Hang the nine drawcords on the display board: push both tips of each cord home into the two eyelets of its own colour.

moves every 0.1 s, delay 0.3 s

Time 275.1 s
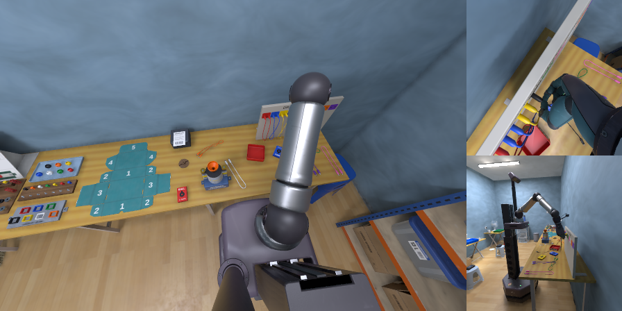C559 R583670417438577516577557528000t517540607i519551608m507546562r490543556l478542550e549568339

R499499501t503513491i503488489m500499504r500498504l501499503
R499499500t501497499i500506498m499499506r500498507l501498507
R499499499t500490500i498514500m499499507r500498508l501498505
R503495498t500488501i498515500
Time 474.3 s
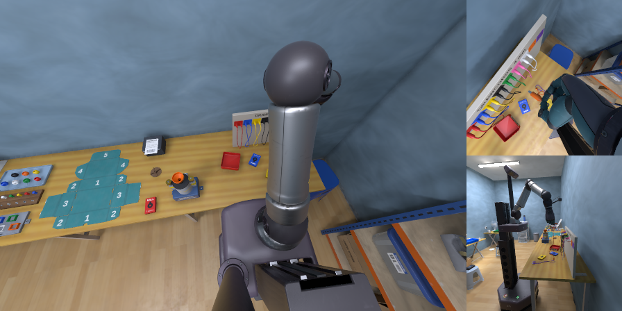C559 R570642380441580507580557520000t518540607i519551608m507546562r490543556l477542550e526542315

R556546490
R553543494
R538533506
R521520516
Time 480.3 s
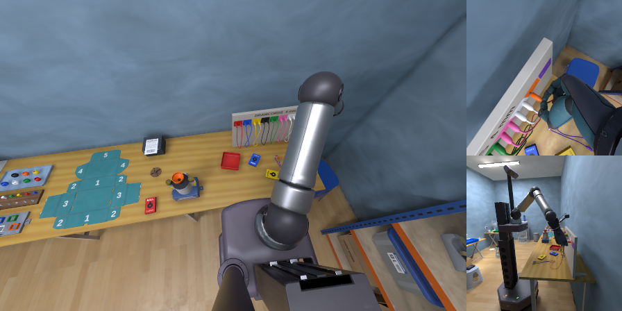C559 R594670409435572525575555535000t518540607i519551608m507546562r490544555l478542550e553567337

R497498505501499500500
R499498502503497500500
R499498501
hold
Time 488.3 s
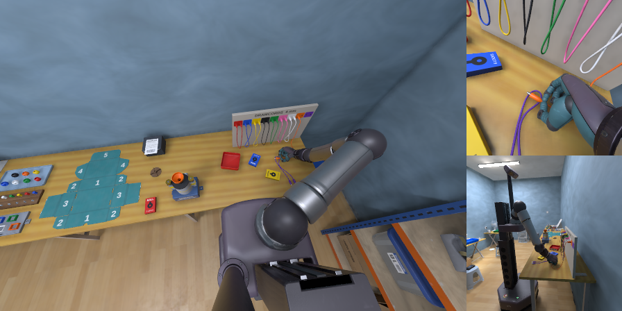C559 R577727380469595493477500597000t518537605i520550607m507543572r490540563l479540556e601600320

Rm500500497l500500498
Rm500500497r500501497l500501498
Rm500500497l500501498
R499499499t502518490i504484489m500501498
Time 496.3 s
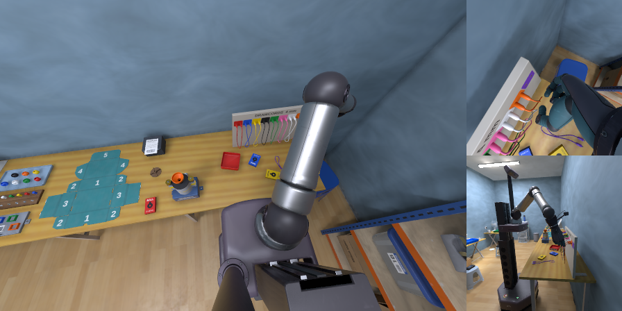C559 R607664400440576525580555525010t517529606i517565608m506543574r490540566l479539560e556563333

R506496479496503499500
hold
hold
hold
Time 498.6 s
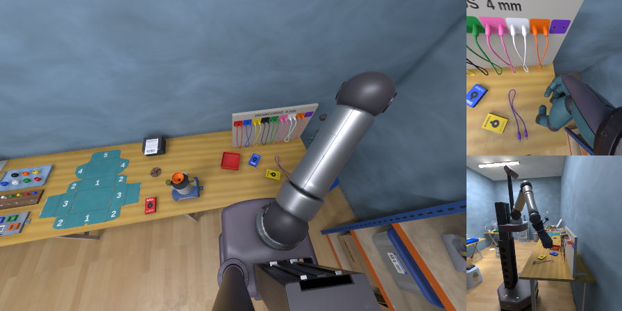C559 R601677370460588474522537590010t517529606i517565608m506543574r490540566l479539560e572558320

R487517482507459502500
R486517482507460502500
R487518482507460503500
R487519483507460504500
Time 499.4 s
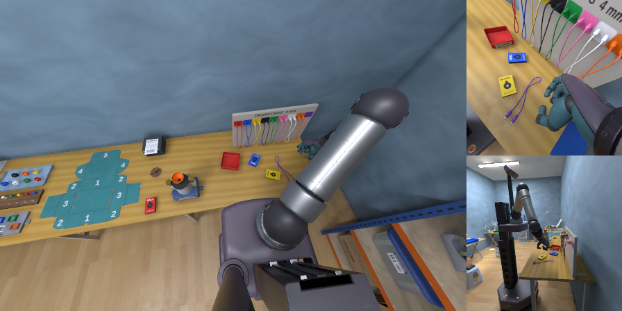C559 R594690358488593464436520574010t517529606i517565608m506543574r490540566l479539560e584567319

R489523486503460507500e502527517
R490523487502460507500
R491524489502459507500
R492525490501460507500
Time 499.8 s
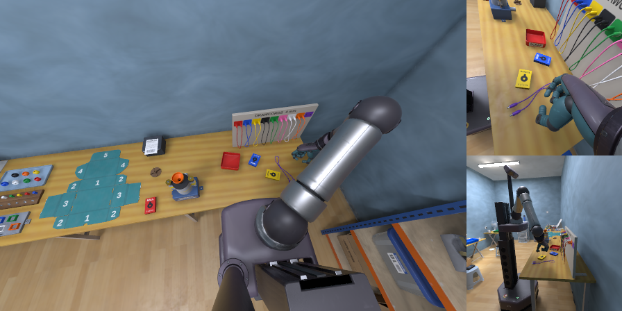C559 R591696355497594465412513545010t517529606i517565608m506543574r490540566l479539560e586575323

R493527491500461507500
R494528492499465507500
R495528494499474505500
R496525496
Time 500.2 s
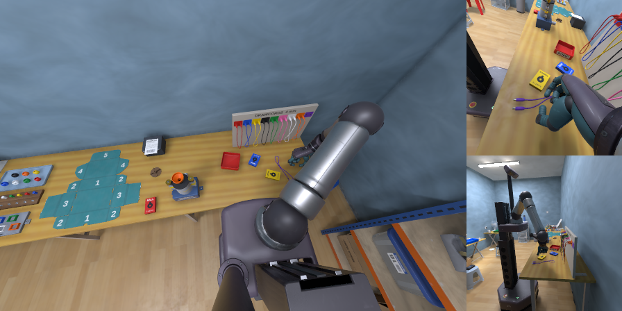C559 R589704351504594468400505502010t517529606i517565608m506543574r490540566l479539560e586585329

R498517498
hold
hold
R499501499
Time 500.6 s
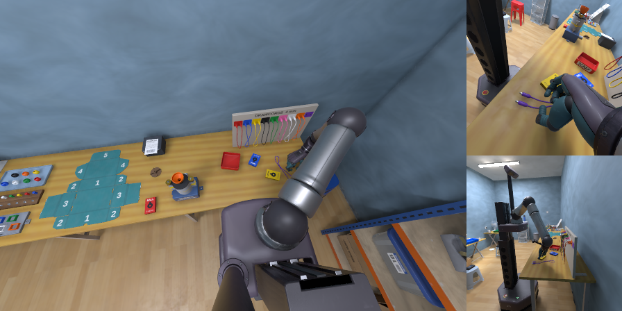C559 R588712349508594468403500475010t517529606i517565608m506543574r490540566l479539560e585593333

hold
hold
hold
R504507486500499503500
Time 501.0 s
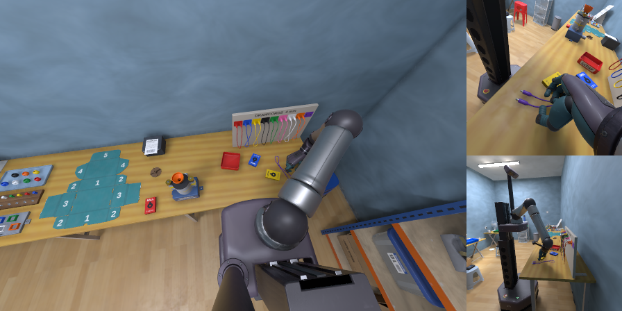C559 R587714350508595468403500474010t517529606i517565608m506543574r490540566l479539560e585594333

R508516475499499506500
R510525467498499508500
R510528470498499508500
R506526479
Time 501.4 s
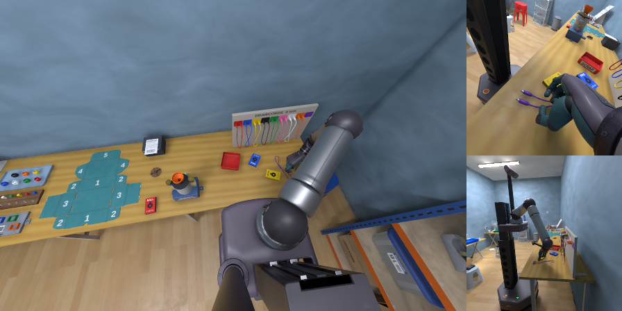C559 R588716347506595468404497474010t517529606i517565608m506543574r490540566l479539560e586596332

R504521488
R506513495
R510507500
R513505502501500495500
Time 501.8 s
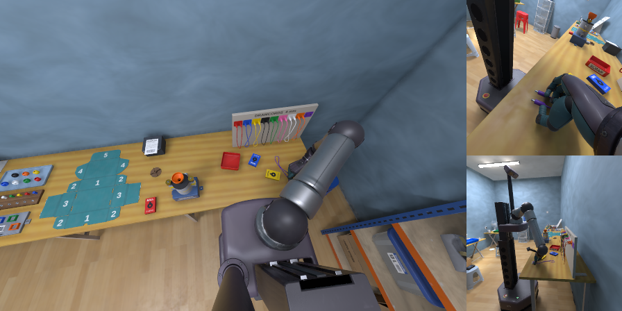C559 R590724339500594466404490473010t517529606i517565608m506543574r490540566l479539560e591604330

R514505504503500490500
R512505503503500490500
R509506503502500492500
R504505505e494503506
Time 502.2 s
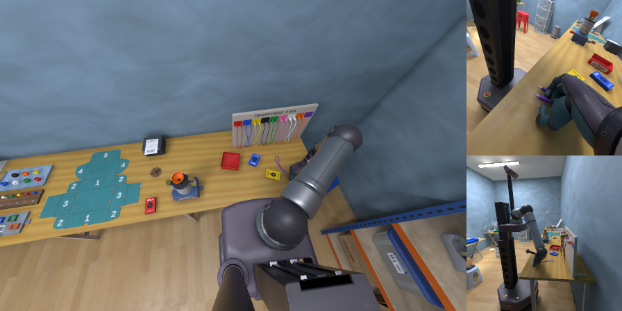C559 R594726340502594467404493473010t517529606i518565607m506543574r490540566l479539560e592606330

R500502508
R498502511
R496502511
R497502509
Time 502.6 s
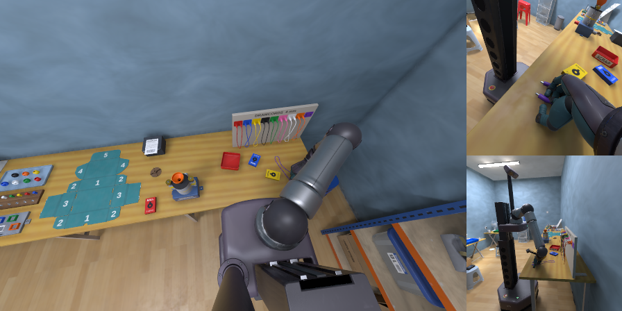C559 R597727341509594468404500473008t518530605i518564607m506543574r490540566l479539560e590606331

Rt499502501i500496501
R498502502
Rt499503501
Rt499503501i501496501
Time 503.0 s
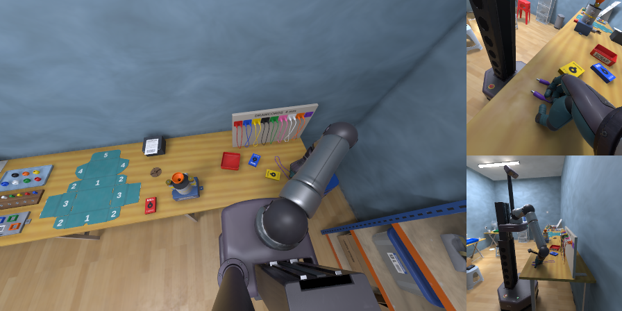C559 R596727344509594468404500473008t519531606i518563607m506543574r490540566l479539560e589607333

Ri501496501
Rt499503500i501496500
Rt499503500i500495500
Rt499503500
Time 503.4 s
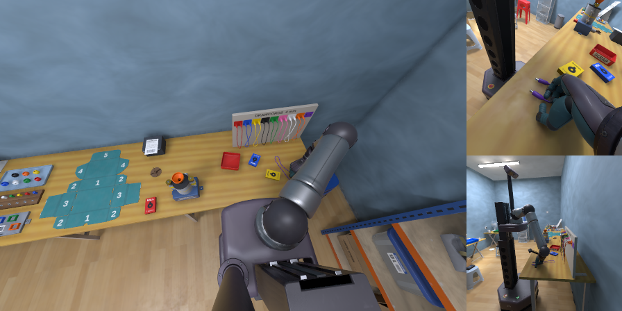C559 R596727345509594469404500473002t519534606i519559608m506543574r490540566l479539560e589607333

Ri500496501
Rt499497501i500496501
hold
Ri500496500
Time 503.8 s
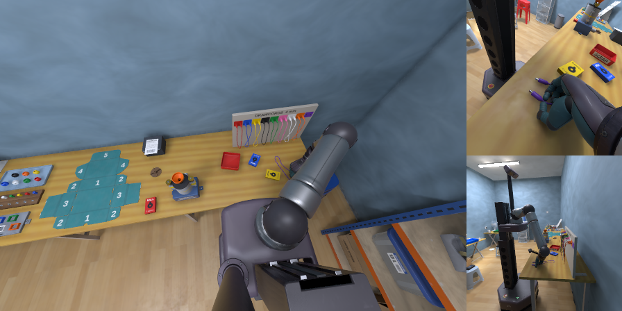C559 R596727345509594469404500473000t519536606i519554607m506543574r490540566l479539560e589607333

Ri501496500
hold
Rt499502499i500498499
Rt500509496i501493495m500500497r500500497l500500498
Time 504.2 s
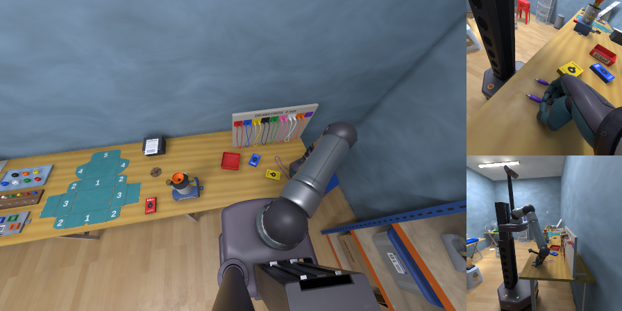C559 R596727345509594468404500473000t519535606i519551607m506543574r490540566l479539560e589607333

Rt500515493i502488492l501500497
Rt501516492i503487491m500500497r500500497
Rm500500497r500500497l501501497
Ri503487491m500500497r500500497
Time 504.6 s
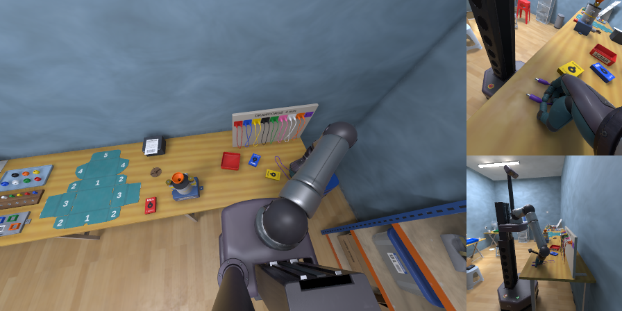C559 R596728345509594469404500473000t519536605i520549606m506543572r490540564l479539558e589607333

Rm500500497r500500497l500500498
Rm500500497r500500497l500500498
Rm500500497l500500498
Rm500500497r500501497l500501498
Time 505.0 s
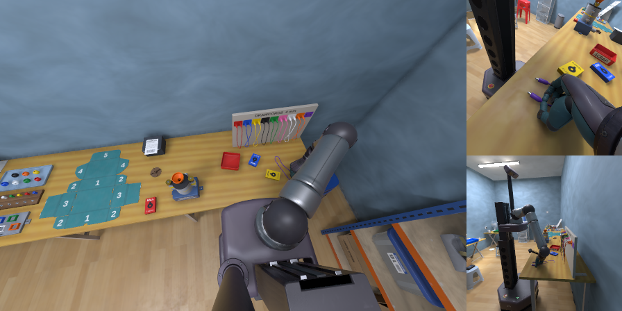C559 R596728345509594469404500473000t519537605i520549606m506543569r490540561l479540555e589607333

Rm500500497l500501498
Rl500501498
Rm500501498r499501499
Rl500501499
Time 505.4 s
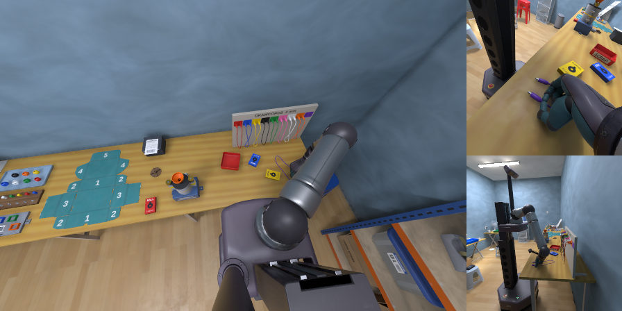C559 R596728345509594469404500473000t519537605i520549606m506543565r490541557l479541552e589607333

Rm500501499
Rm500501499r500501499
hold
Rr500502499
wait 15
R498496498
R498489498t502522486i505481484m500500501
R497478497500501500500t503528479i506476477
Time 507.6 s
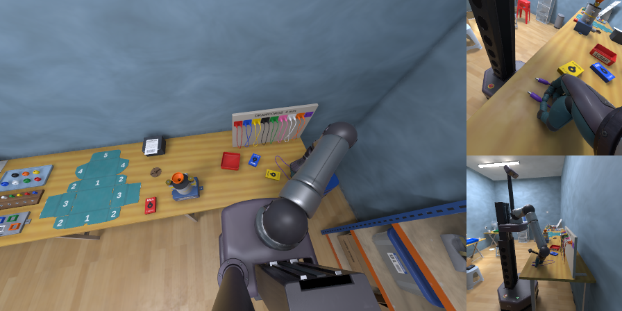C559 R596728345509594469404500473000t519537605i520549606m506545563r490543556l478542551e589607333

R497467497501503500500t503525482i506478480m500500499
R496453496501512498500t503521486i505481484m500501498r500501498l500501499
R495441495502523496500t502517490i504484488l500501498
R495431495501531494500t501514492i503486490l500500499
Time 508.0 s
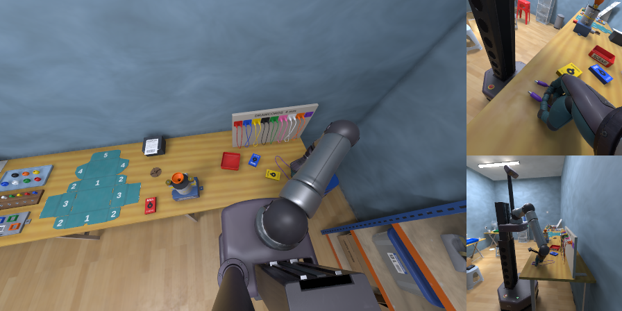C559 R595723344509595469403500474000t518538605i520549607m506545563r490543556l478542551e589601332

R494426494501536493500r500499500e493425467
R494425494501538493500t501515491m500499501e486426465
R494425493500539493500r500500501
R494425493499539493500l501500501
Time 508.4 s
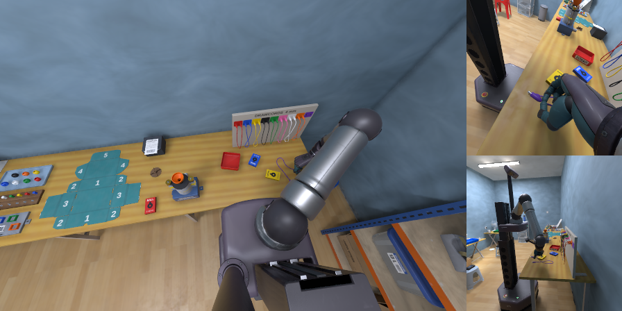C559 R594703343505595468400506501000t518537606i520549607m506546561r490544554l478543550e589581324

R494425493498538493500
R494425493498538493500t502518489i504483487
R494425493497538494500t502521486i504481484
R494425493497538494500t503524483i505479481
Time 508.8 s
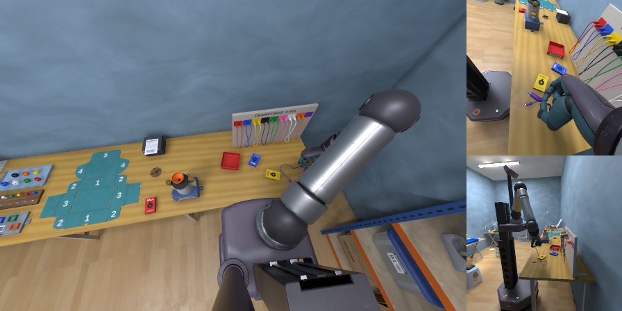C559 R592676341499594467413515547000t518537606i520549607m506545562r490544555l478542551e581558312

R494425493496538494500t503526480i506477478
R494425493495538495500t504528477i507475475
R494426493494538496500t505529476i507474474
R493426495494538496500
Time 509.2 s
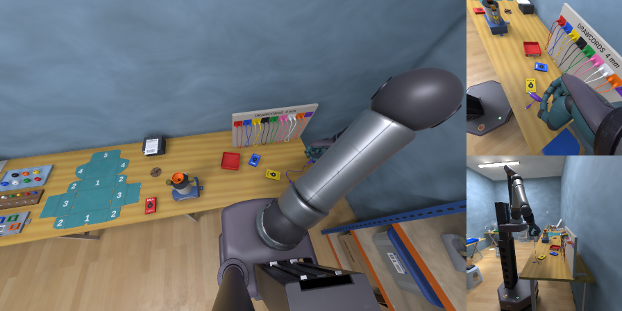C559 R590656340492594466436522574000t518538606i520549607m506545562r490544555l478542551e567541298

R492426497494537497500
R489427503493537497500
R486429511493537498500
R481438525492538499500
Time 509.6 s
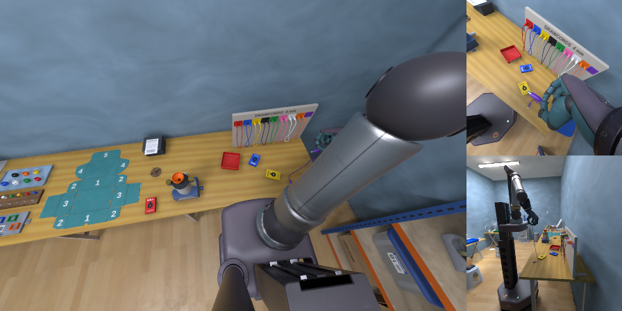C559 R588632338482592465473529592000t518539606i519550607m506545562r490544555l478542551e550531285

R477449538492538500500
R473466551492538501500
R472484559493538501500
R475504562493538502500
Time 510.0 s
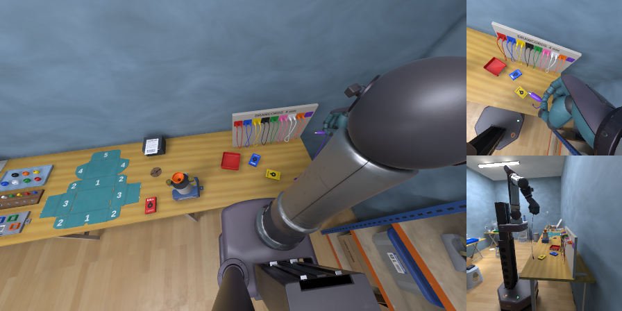C559 R583611344470590468511537592000t518539606i519550607m506545562r490544555l478542551e539528276

R481523559493538502500
R492542548494538503500
R503556535494539504500
R515565520495539504500
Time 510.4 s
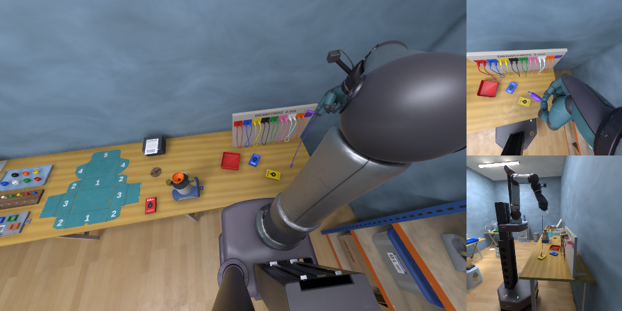C559 R574609363457587475546545577000t518539606i519550607m506545562r490544555l478542551e540528282

R523568510495539505500
R530568504495539505500
R535565501496537506500
R542562500497532505500
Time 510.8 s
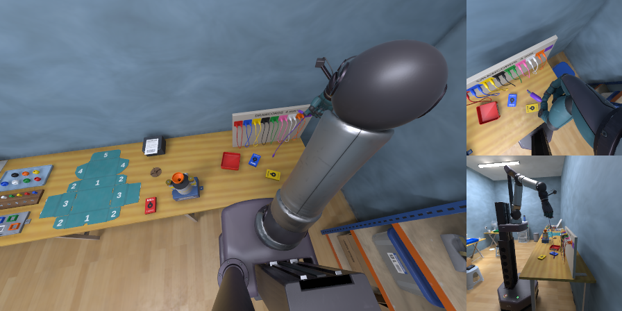C559 R576628373446583490570552549000t518539606i519550607m506545562r490544555l478542551e544532294

R547558500498524504500
R552554500499515502500i507473473
R555550501t504526479i506475476
R556548504t505528476i507473473
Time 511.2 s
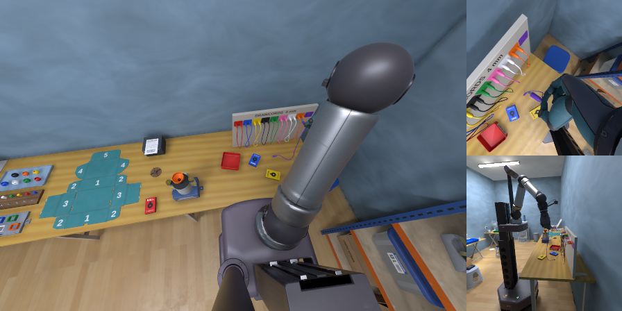C559 R588648375440580507579558519000t518539606i519550607m506545562r490544555l478542551e551539308

R553544508
R538533516
R521520523
R506508522
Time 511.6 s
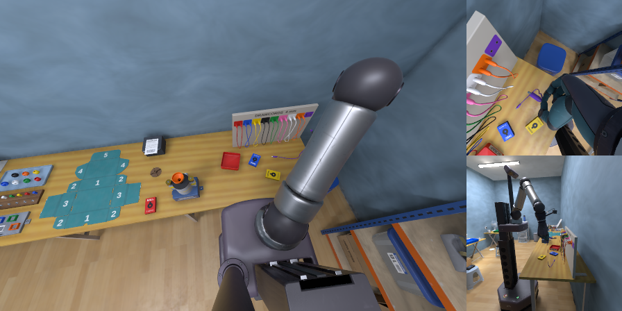C559 R605664376440579511580559513000t518539606i520550607m506545562r490544555l478542551e564551317

R500502516t505527478i507474475
R498500508t504524482i506477479m500501499r500500499l500500499
Rt503521485i505480483m500501498r499501498
Rt502517489i504483487
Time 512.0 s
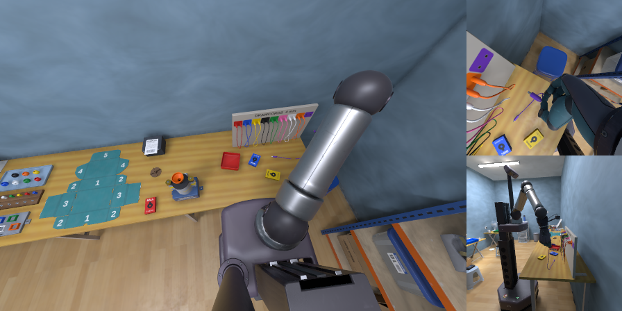C559 R611669383440579511580559514000t518539606i520550607m506545562r490544555l478542551e568558323

Rt502515491i504485489
Rm500499501r500500501
Rl500500501
R500499499m500499502
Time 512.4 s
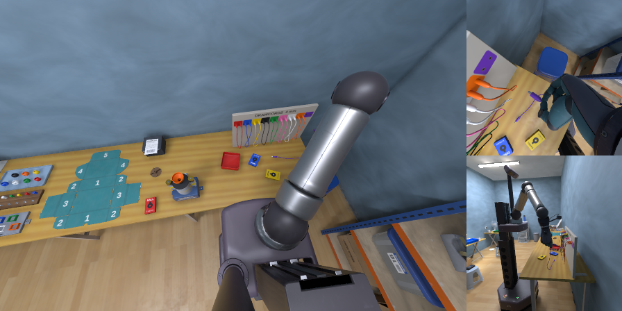C559 R610669384440579511580558514000t518538607i519550608m506546560r489544554l478542550e568558323

Rr500499501
hold
hold
hold
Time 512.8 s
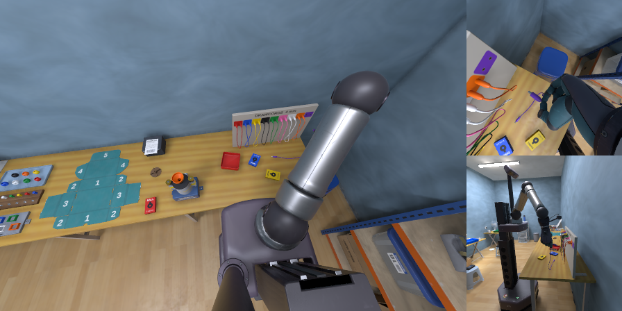C559 R610669384440579511580558514000t518538607i519550608m506545562r490544555l477542550e568558323

hold
hold
hold
hold
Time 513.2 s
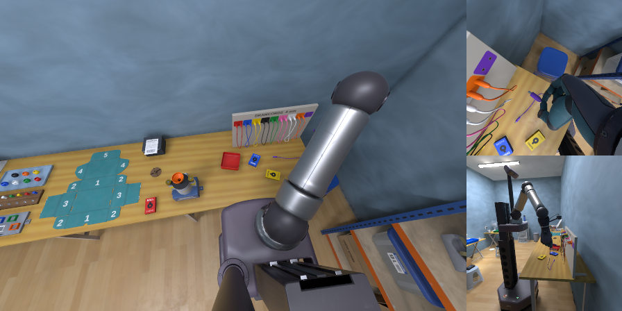C559 R610669384440579511580558514000t518538607i519550608m506545562r490543556l477542551e568558323

hold
hold
hold
hold
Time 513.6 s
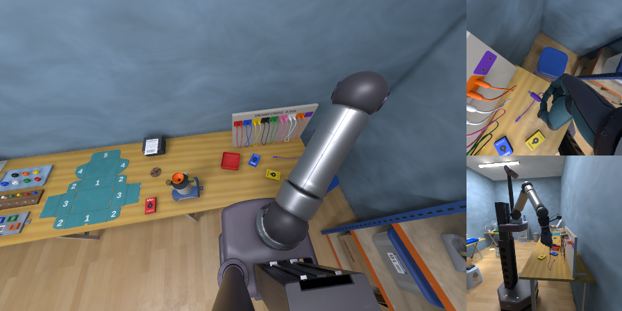C559 R610669384440579511580558514000t518538607i519550608m506545562r490543556l477542551e568558323

hold
hold
hold
hold
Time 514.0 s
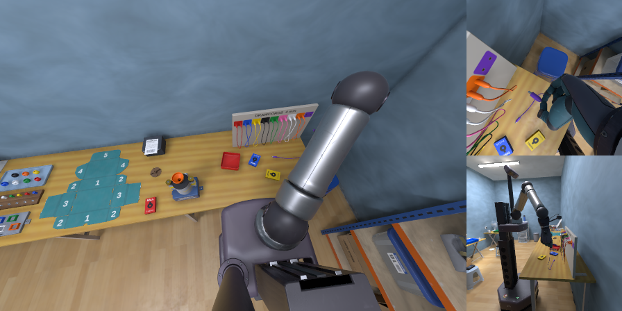C559 R610669384440579511580558514000t518538607i519550608m506545562r490543556l477542551e568558323

hold
hold
R499499507504498500500
R498500516509496500500
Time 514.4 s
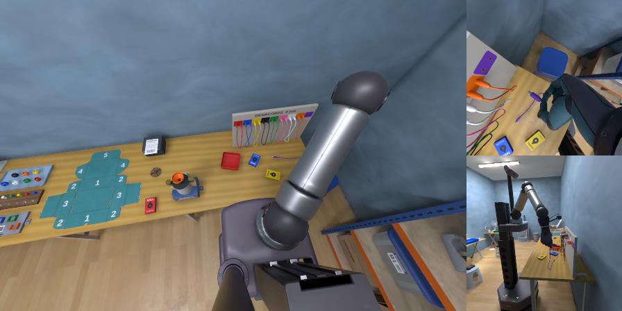C559 R610669384440579511580558514000t518538607i519550608m506545562r490543556l477542551e568558323

R497501525514494501500
R497502531517492502500
R497502534518492503500
R497502536517492504500
